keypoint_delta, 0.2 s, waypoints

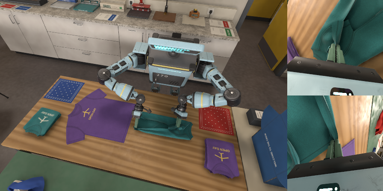R -20 1037 628, -14 76 -64, -16 -65 -74, 2. L 295 1033 635, -12 81 -57, -31 51 80, 3. Base. Camera 1865, 3 74 67, 100 -4 0

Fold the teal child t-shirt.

R501501505500497497501503504 L500500501501498495498502503 B500500500
